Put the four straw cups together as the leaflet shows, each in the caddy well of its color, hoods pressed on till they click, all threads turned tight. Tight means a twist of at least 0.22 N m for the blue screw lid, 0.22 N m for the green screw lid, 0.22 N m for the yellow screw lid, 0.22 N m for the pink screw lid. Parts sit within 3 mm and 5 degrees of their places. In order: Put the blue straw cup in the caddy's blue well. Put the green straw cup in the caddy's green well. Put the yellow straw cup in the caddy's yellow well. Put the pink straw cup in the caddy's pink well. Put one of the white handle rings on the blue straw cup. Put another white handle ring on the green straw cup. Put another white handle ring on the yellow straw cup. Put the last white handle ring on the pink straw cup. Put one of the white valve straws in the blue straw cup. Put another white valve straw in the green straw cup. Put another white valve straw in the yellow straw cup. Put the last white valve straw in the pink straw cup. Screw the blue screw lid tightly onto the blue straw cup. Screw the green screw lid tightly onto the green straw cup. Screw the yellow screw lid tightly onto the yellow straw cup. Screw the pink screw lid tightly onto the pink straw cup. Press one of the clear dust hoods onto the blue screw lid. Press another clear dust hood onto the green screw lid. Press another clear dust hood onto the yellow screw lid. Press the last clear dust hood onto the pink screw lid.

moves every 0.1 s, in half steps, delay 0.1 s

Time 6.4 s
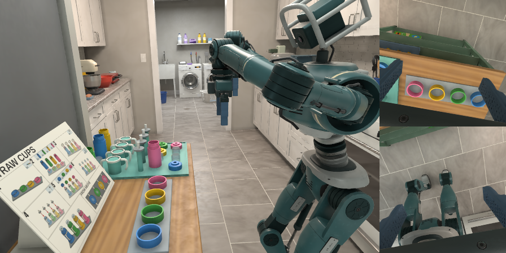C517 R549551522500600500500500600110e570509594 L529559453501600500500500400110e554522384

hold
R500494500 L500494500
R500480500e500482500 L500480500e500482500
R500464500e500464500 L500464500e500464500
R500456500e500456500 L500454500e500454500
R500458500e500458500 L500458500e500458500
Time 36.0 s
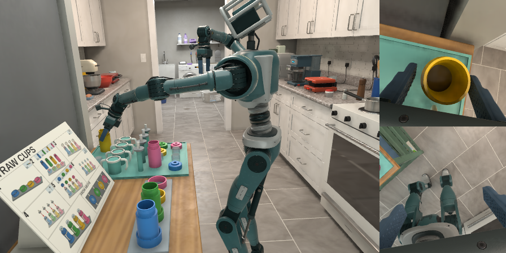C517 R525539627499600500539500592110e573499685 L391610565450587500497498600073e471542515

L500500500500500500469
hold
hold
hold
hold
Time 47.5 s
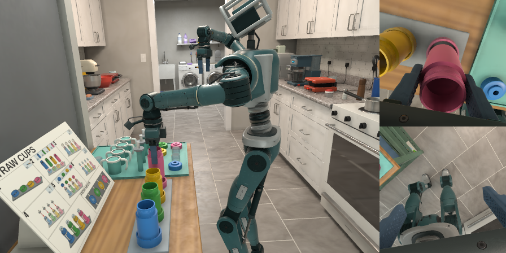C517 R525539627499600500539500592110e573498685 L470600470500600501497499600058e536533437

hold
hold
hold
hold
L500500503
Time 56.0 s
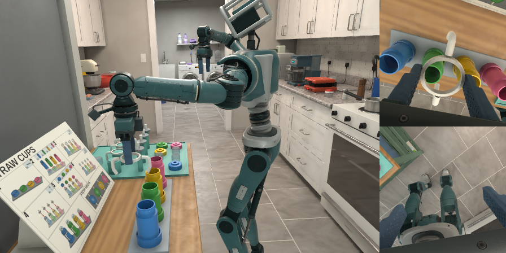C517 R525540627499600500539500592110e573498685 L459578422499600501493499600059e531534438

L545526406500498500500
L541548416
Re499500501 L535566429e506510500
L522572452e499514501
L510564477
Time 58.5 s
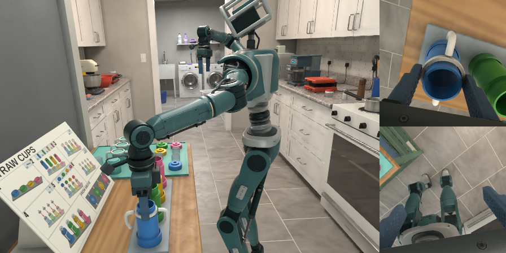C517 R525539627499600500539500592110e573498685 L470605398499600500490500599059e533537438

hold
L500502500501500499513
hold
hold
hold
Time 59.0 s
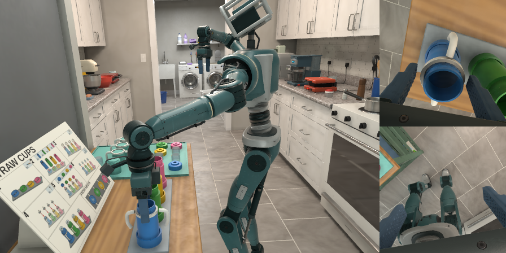C517 R525540627499600500539500592110e573498685 L470606398500600500490500599071e533537438

hold
hold
L500468500
L497436506
L487424532
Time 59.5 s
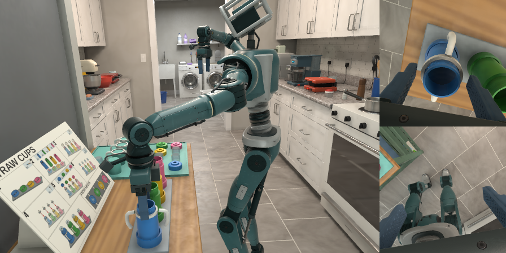C517 R525539627499600500539500592110e573498685 L470601398500600501490499599072e533536438

L475434564e513502498
L463462585
L458490597500502500500
L457506604
L457512604
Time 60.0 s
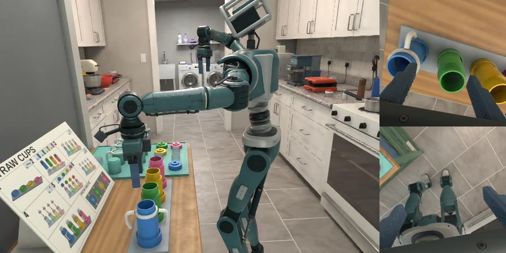C517 R525539627499600500539500592110e573498685 L462590418500600500491500600072e535536437

L457514604
L457514604501502501500
L457514604
L457514604500502500500
L457514604500502500500
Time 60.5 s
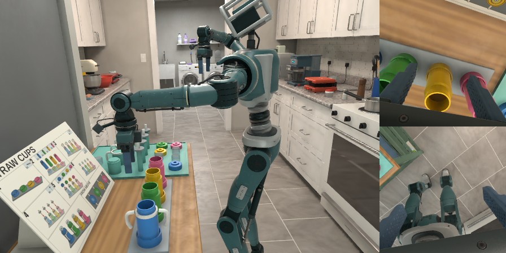C517 R525539627499600500539500592110e573498685 L451594446500600500492499600072e527534439

L457514604
L455514603501502501500
L457514604
L457514604500502500500
L457514604500502500500
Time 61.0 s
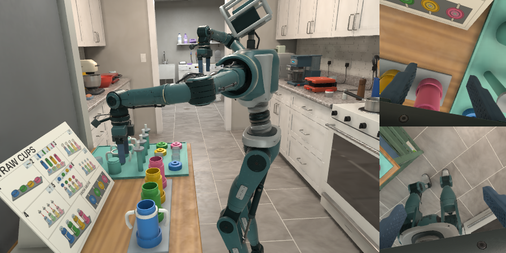C517 R525539627499600500539500592110e573498685 L441598471500600500493500600072e511533445

Re499500499 L457514604501502501500e430494550
L457514604501502501500
L457510604
L457514604500502500500
L457516604
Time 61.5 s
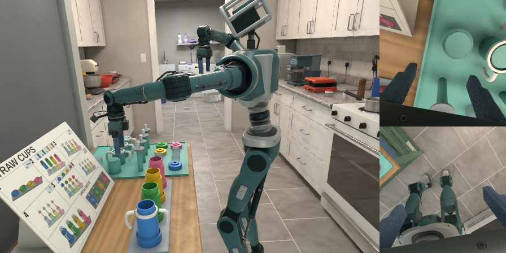C517 R525539627499600500539500592110e573498685 L430601499500600500495500600072e493532460

L460518601
L467520584501502501500
L476522562
L486516533
hold
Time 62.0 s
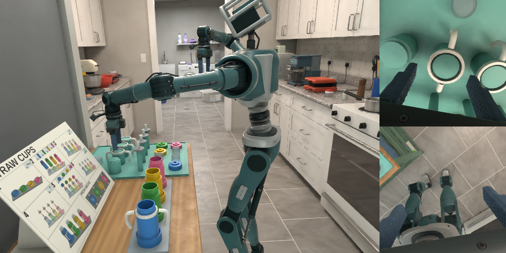C517 R525540627499600500539500592110e573498685 L420607524500600501496499600072e479535478

hold
hold
hold
hold
hold
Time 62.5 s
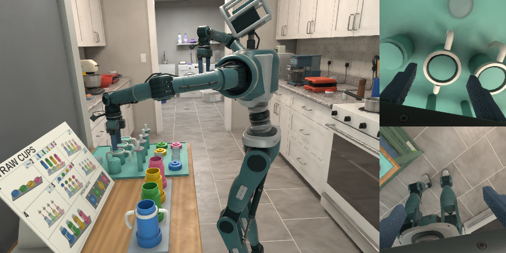C517 R525540627499600500539500592110e573498685 L420607524500600501496499600072e479536480

L500500497
hold
hold
hold
L500510500
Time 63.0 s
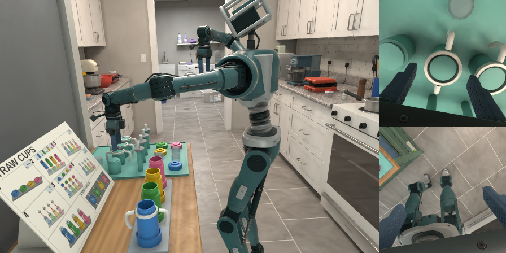C517 R525539627499600500539500592110e573498685 L420607524500600501496499600072e479536479

L500520500
L500526500
L500528500
L500524500
L500516503
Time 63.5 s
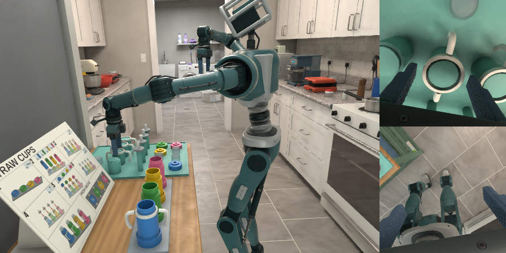C517 R525539627499600500539500592110e573498685 L420612524500600501496499600072e479538480

hold
L500502500
hold
hold
L500500500500500500472
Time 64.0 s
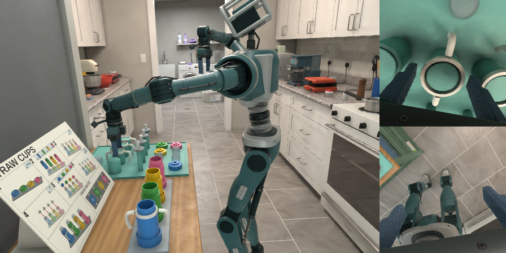C517 R525539627499600500539500592110e573498685 L420614524500600501496499600072e478539481

hold
hold
hold
hold
hold
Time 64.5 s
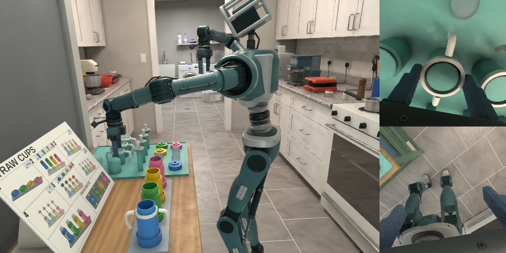C517 R525539627499600500539500592110e573498685 L420614524500600501496499600059e478539481

hold
hold
L500468497e498480496
L501434490
L505416467
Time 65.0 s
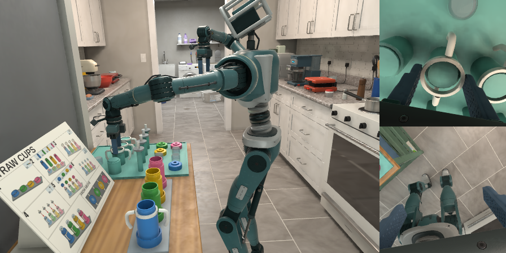C517 R525540627499600500539500592110e573499685 L420610523500600501496499600059e478537480

L507416442
L510426420
L514440407500498497500
L521452400
L523462397
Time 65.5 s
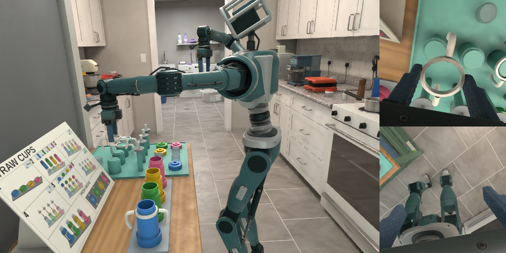C517 R525539627499600500539500592110e573499685 L422590505500600501495499600059e486530468

L527468395500498500500
L532472397e553496448
L537474396
L542478397
L546478399497498500500
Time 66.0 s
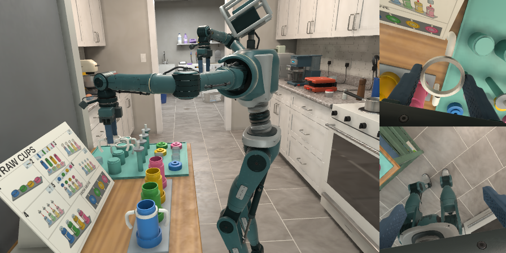C517 R525539627499600500539500592110e573498685 L430583480500600501495499600059e500529453

L549476401
L553474403500498500500
L558476407
L562478411500498500500
L564482412499498499500
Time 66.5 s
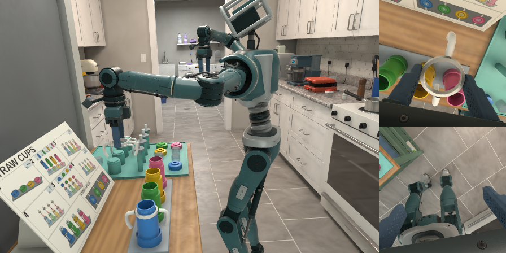C517 R525539627499600500539500592110e573498685 L445576451499600501493499600059e517533443

L568488413
L572500414500498500500e563526484
L574520421500498500500e569528487
L569540430e568524491
L554568446499498499500e554520495
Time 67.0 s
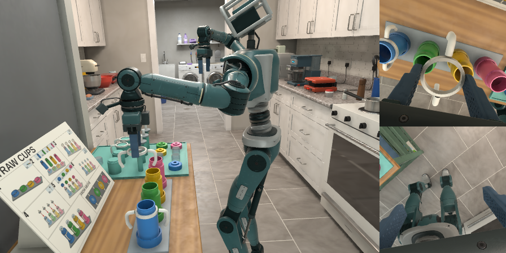C517 R525539627499600500539500592110e573498685 L463577428499600501492499600059e535539438

L535588464
L519588482
L508572494
L501540499
hold
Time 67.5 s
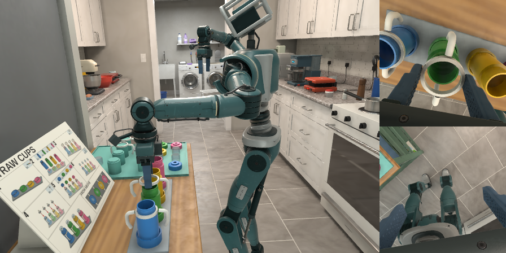C517 R525539627499600500539500592110e573498685 L470597422499600501491499600059e544542437

hold
hold
hold
hold
L499504501
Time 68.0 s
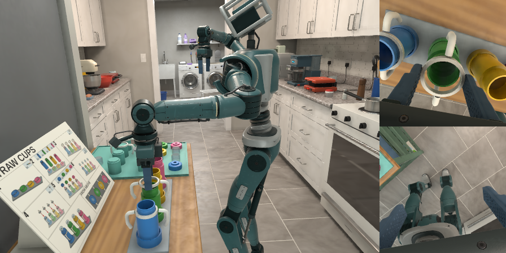C517 R525539627499600500539500592110e573498685 L470597422499600501491499600059e544542437

L499510501500498500500
L500512500
L500512500
L500512500e497506500
L500512500e501508501
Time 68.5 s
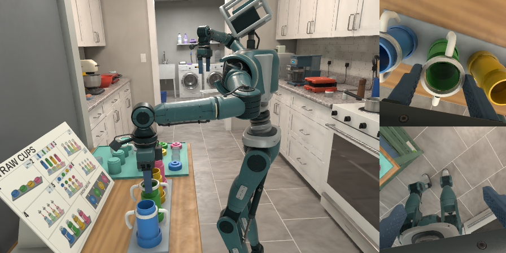C517 R525539627499600500539500592110e573498685 L470600422499600501490499599059e544542437

L500510500
L500510500
L500512500
L500512500
L500512500
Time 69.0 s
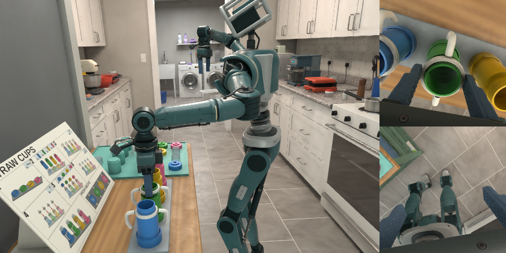C517 R525539627499600500539500592110e573498685 L470603422499600501490499599059e544543437

L500512500
L500510500
L500508500
hold
hold
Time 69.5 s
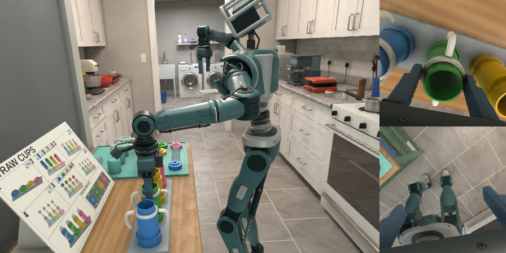C517 R525539627499600500539500592110e573498685 L470605422499600501490499599059e544543437

L500502500500500500513
hold
hold
hold
hold
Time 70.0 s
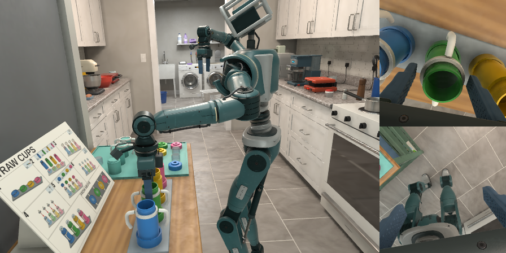C517 R525540627499600500539500592110e573498685 L470606422499600501490499599072e544543437

hold
L500468503
L495436512e500500500
L483424536
L473428562
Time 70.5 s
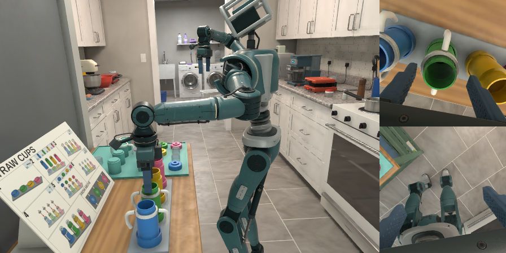C517 R525539627499600500539500592110e573498685 L469597424499600501490499599072e544543437

L463448585
L458470597501502499500
L455488603
L455498603500502500500
L457506604500502500500
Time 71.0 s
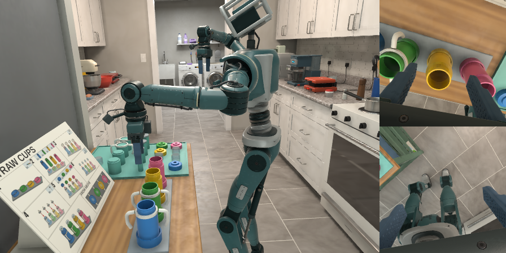C517 R525539627499600500539500592110e573498685 L459587448499600501491499600072e535539437

L457508604
L454510604500502500500
L455512603
L457512604501502501500
L457510604
